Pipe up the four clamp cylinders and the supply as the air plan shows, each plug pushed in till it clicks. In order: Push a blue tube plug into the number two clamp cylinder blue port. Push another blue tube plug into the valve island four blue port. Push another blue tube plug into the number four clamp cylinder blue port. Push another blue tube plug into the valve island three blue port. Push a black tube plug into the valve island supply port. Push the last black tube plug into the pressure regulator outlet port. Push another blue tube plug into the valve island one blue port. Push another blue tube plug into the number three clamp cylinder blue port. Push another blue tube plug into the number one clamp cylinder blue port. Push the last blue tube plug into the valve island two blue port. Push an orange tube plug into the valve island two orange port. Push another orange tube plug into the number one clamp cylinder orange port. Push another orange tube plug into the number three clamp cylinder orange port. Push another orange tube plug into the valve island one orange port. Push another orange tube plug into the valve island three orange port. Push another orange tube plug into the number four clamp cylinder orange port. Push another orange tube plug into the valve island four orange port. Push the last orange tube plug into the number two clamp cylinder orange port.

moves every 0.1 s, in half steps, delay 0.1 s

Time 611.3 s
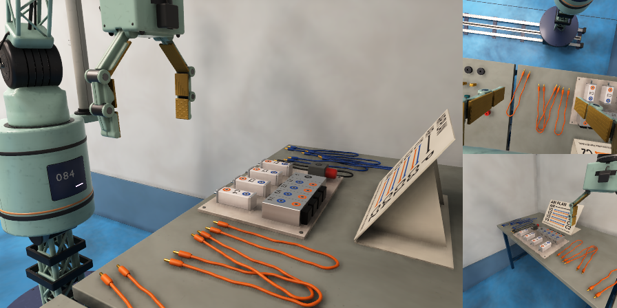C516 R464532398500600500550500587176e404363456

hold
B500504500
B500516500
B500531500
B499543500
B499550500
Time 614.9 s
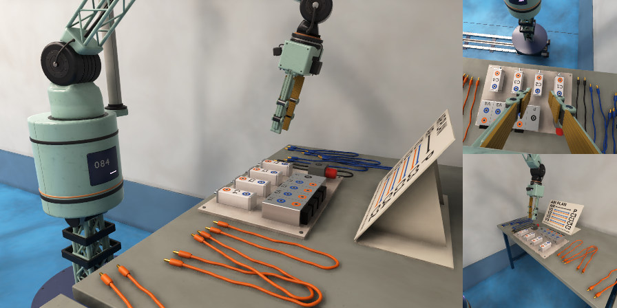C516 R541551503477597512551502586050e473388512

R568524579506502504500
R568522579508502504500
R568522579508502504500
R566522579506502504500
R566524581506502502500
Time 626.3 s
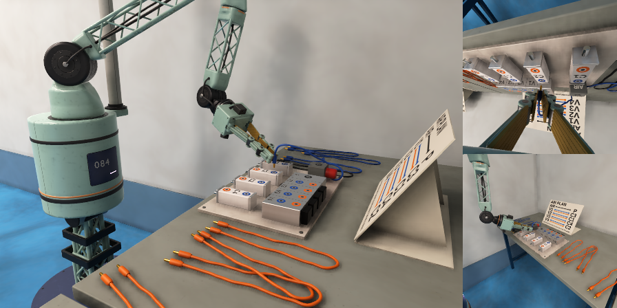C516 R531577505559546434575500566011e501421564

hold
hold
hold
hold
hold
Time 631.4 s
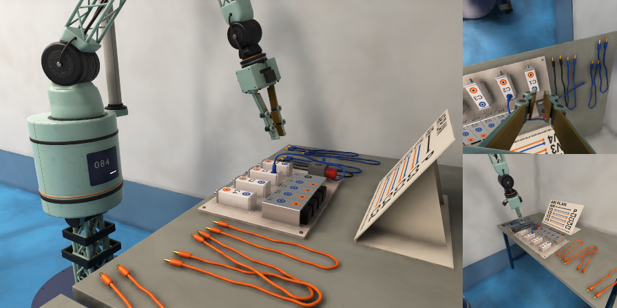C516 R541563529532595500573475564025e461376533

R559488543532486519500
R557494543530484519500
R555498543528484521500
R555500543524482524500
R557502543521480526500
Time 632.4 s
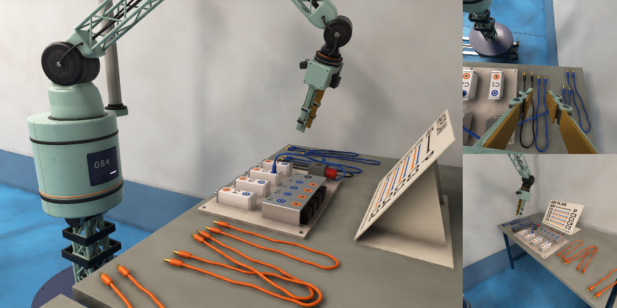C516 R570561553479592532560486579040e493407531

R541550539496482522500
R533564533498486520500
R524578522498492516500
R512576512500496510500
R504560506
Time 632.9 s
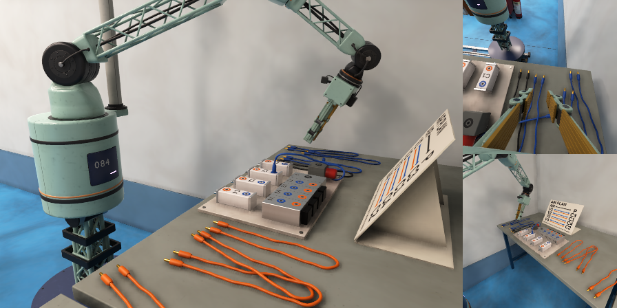C516 R579578561457587524550500587040e514443540

R502540500502500500500
R500522498500502500500
hold
R500500502500500498500
hold
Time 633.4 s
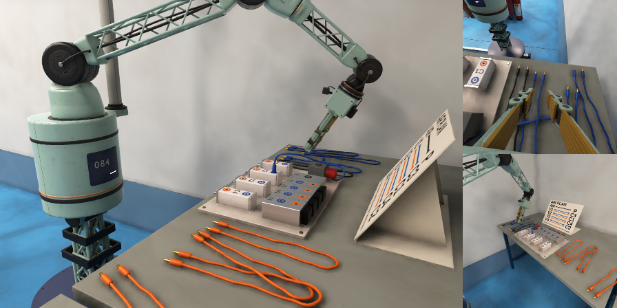C516 R579583561456586525550500587040e516447540

hold
hold
hold
R500520500500500500476
R500540500
R500548500
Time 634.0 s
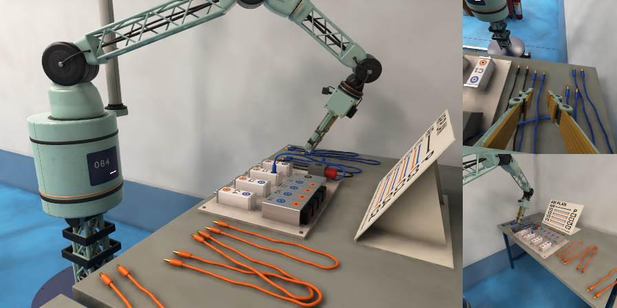C516 R579586562457587525550500587039e517449540

R500540500
R500532500
R502526500
R502514500
R500508500
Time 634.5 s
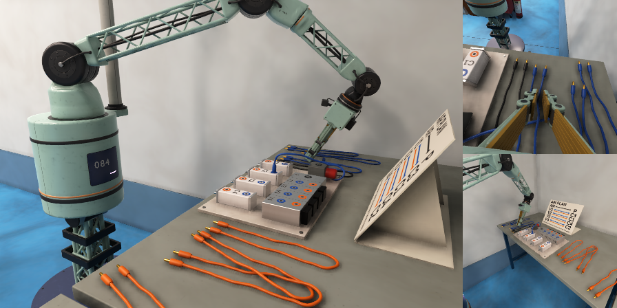C516 R579595562456586525550500587015e519455540

hold
R500500500500500500484
hold
hold
hold
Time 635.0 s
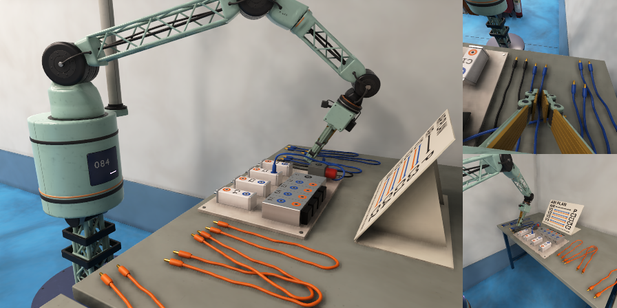C516 R580596562456586525550500587005e519455540

hold
hold
hold
hold
R500486502
R502470504
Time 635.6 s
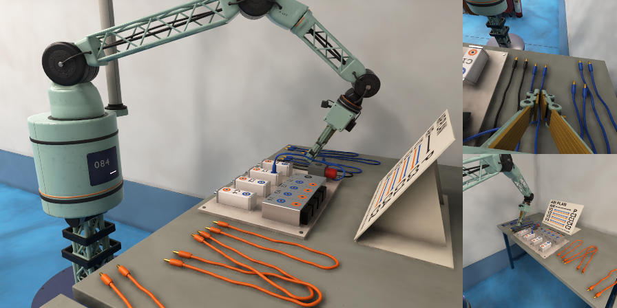C516 R580595562456586525550500587005e519455540

R506462512500498498500
R512466522500496500500
R519474534500494502500
R525486544500492502500
R527496549500492500500
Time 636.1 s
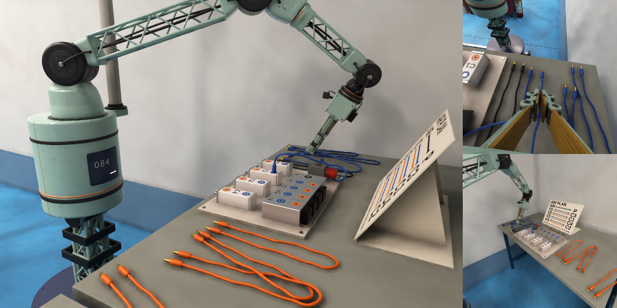C516 R582587566456587524548500588005e518452543

R525504550500492500500
R521516544500492500500
R519526534
R510532520502498500500
R506532508
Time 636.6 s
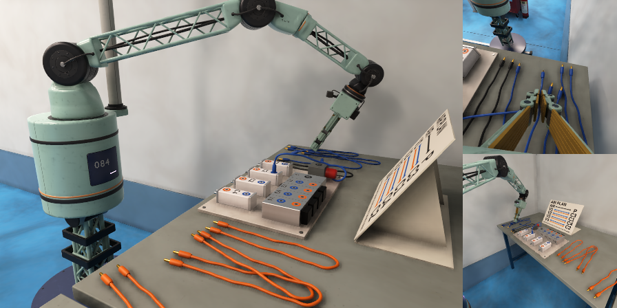C516 R589590579454587519541501591005e522466553

R502528502
R500520500
hold
R500504500500500498514
R500500500500500498509
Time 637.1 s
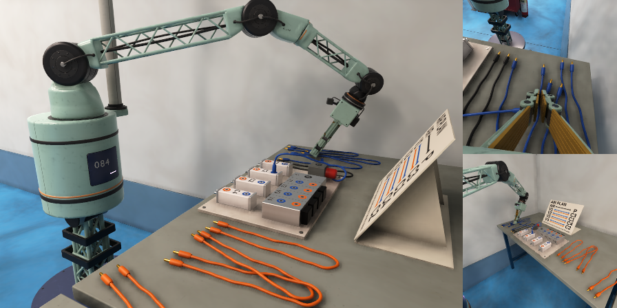C516 R589595579454586520541500591005e523469553

hold
R500500500
hold
hold
hold
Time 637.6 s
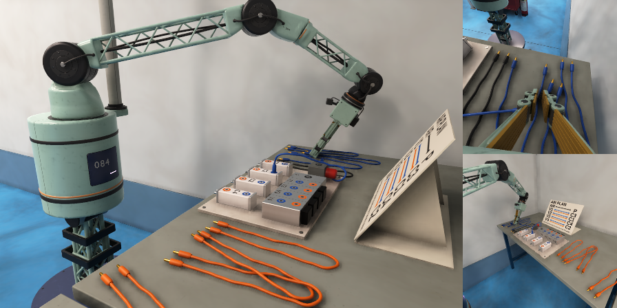C516 R589596579455587520541500591014e522468553

hold
R500482500
R500460500
R502428498500502500500
R502412496502506502536
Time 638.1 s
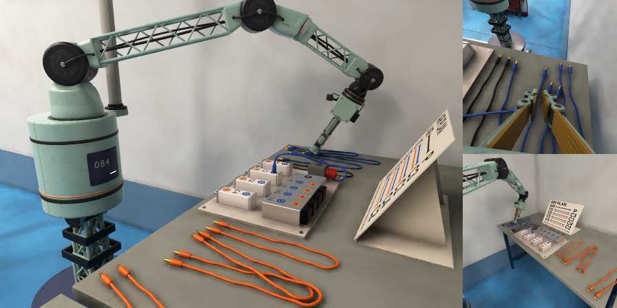C516 R589590579455587521541500591014e522465553

R502412490504518504500
R504428486508528506500
R506452484510534506500
R506478484510534506500
R506492484512536506500
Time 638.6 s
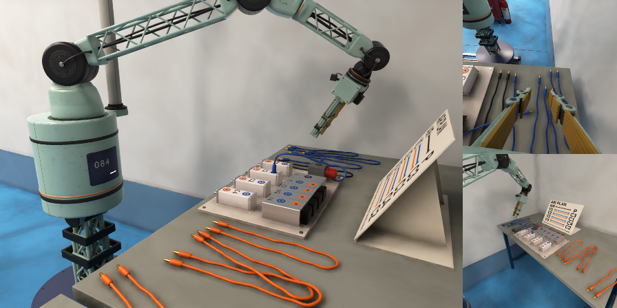C516 R590571576459585534560497580050e518451545

R506502484512536506500
R504500482512536506500
R504502484510536504500
R504500484510536502500
R504500484510536502500
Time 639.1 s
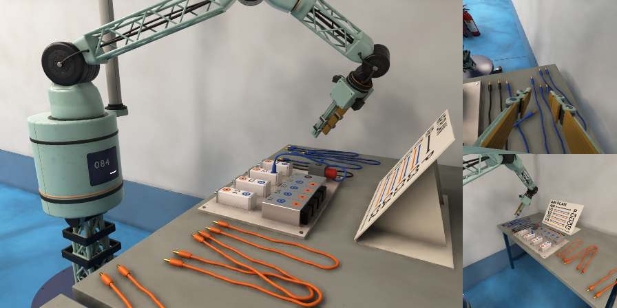C516 R591571572469579554583494556050e515445533

R504502484510536504500
R504502484510536504500
R502502486510536504500
R502500486510536502500
R502500486508536502500
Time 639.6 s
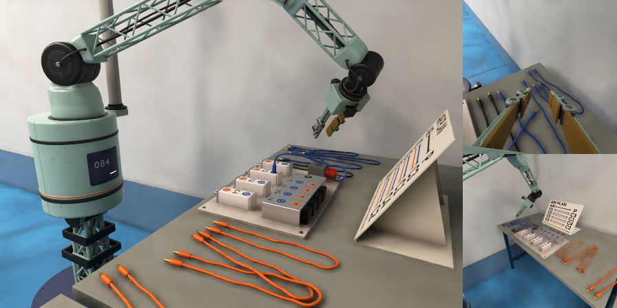C516 R592572568487572568597494525050e511438522

R502500486508534504500
R502502486508534504500
R502500486508534504500
R502500488510536504500
R502506488508534504500
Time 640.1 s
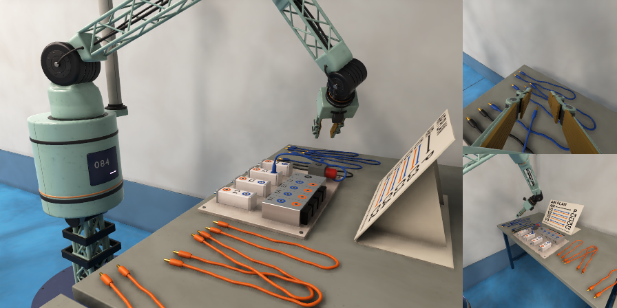C516 R593572564511565575599498488050e505429514

R500524490506528502500
R500544494504522502500
R502552496504512502500
R500542498
R500526498
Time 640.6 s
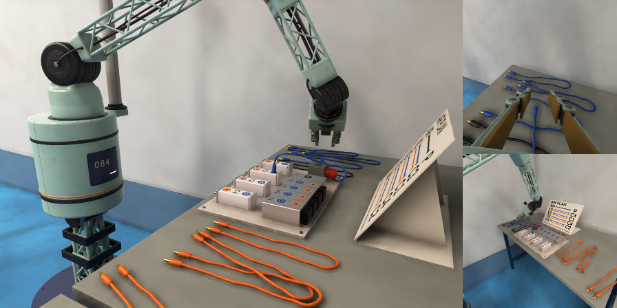C516 R593581563522562575596500472050e506431512

R500512500
hold
hold
hold
hold
hold
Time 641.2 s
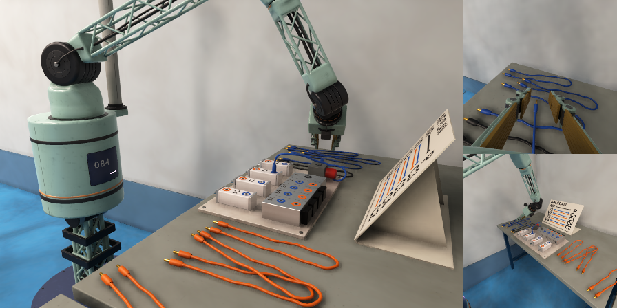C516 R593583563522562575596500472050e508434512

R492516492502500500472
R486532486504498498500
R490538488
R496534498
R498530502
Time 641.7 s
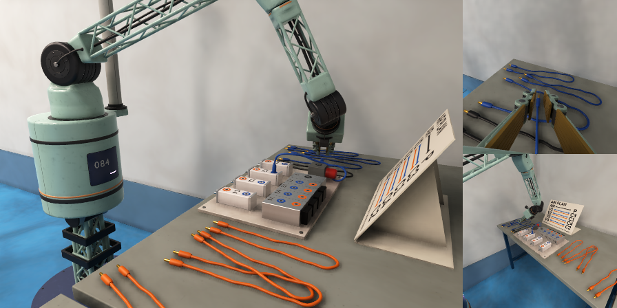C516 R591589560522561576596500473022e509438509

R500528500
R500522500
R500516500
R500508500
R500504500
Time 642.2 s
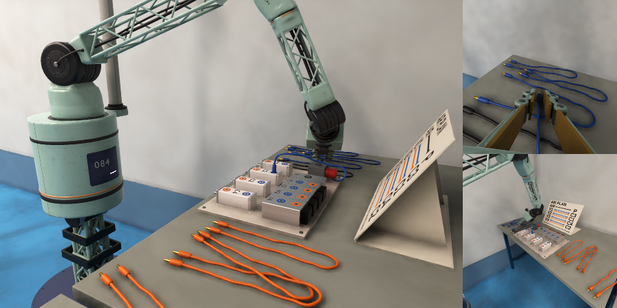C516 R591595561522561577596500473022e512443509

hold
R498500500500500500478
R500500500
hold
hold
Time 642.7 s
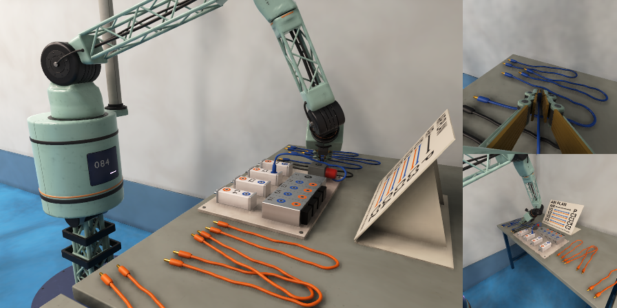C516 R591596561522561577596500473012e512444509

hold
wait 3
R512488494
R526474485
R544454475
R561438465
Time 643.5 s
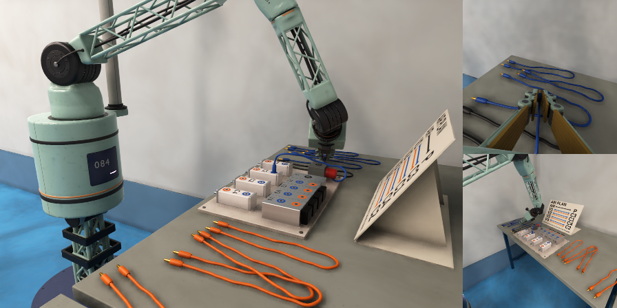C516 R594592559522561576596500473011e511442508

R565430455496502502500
R559430447494504502500
R541434435488504504500
R521436424482506506500
R494438418476508510500
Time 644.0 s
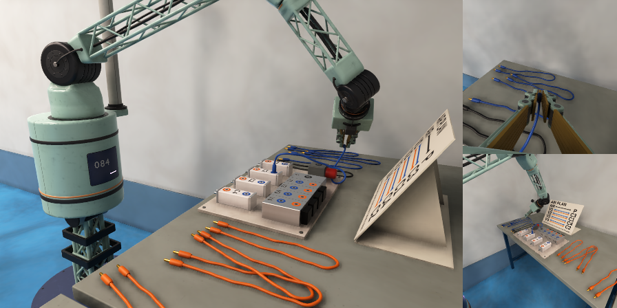C516 R609574544520567572596502472011e507435504

R474442418470508515500
R462444419466506517500
R458444417464504519500
R456448417464504521500
R454456417464506521500
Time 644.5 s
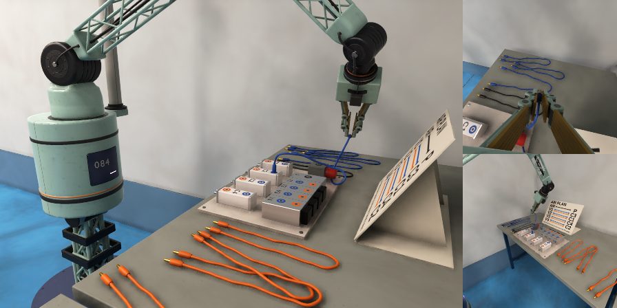C516 R602559524517583554593505464011e497419503

R450472419462506521500
R446486419462506521500
R446496423462506521500
R442498423462504523500
R440498423460504523500
